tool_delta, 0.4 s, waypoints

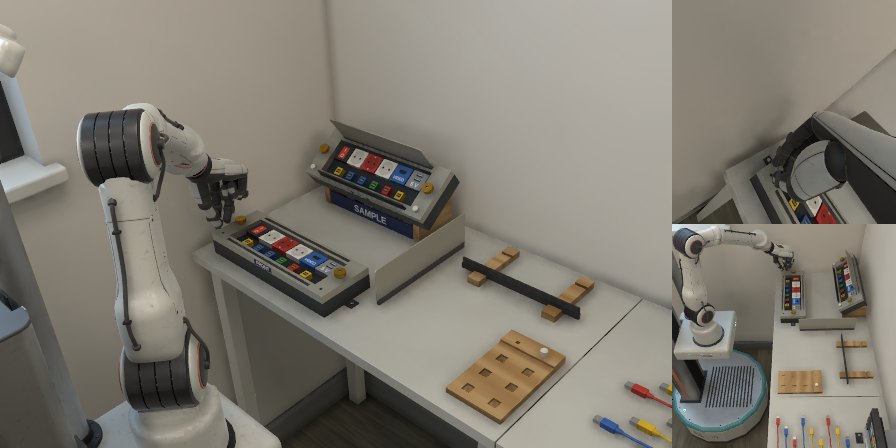R -332 831 1437, 2 100 7, 28 -7 96, 2, tips 21 53 176, 34 78 178, 8 75 177, -14 61 80, -31 59 73. Base. Camera 929, -4 52 85, 100 8 0

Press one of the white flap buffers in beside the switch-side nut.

R499500500500500500498t501507498i499495498m500498499r500500500l500500500
